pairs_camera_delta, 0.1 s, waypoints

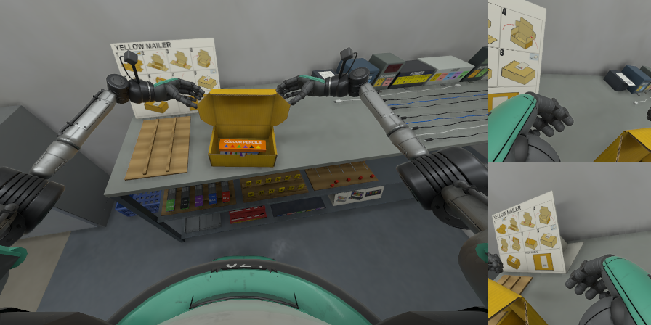R 138 -232 577, -85 48 23, -29 -78 56, 66, tips 15 6 124, 21 87 126, 4 87 126, -12 88 121, -27 90 109. L -165 -226 573, 88 36 31, -11 79 -61, 66, tips 15 -6 125, 21 -88 126, 4 -88 125, -12 -88 121, -28 -90 109. Base. Head 0 50. Camera 1360, 0 -59 -80

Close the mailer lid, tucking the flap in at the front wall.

R: position x=+0 y=-1 z=+0 rotation rx=+0.1 ry=+0.2 rz=+0.3 grip=-1 thumb thumb_x=+1 thumb_y=+1 thumb_z=+0 index index_x=+0 index_y=+1 index_z=+1 middle middle_x=+0 middle_y=+0 middle_z=-1 ring ring_x=+0 ring_y=+0 ring_z=+0 | L: position x=+0 y=+2 z=-1 grip=-1 thumb thumb_x=+0 thumb_y=+0 thumb_z=+0 index index_x=+0 index_y=+0 index_z=-1 middle middle_x=+0 middle_y=-1 middle_z=+0 ring ring_x=+0 ring_y=+0 ring_z=+0 little little_x=+0 little_y=+0 little_z=+0 | base forward=+1 left=+5 turn_left=-0.4 | head pan=+0.1 tilt=-0.1
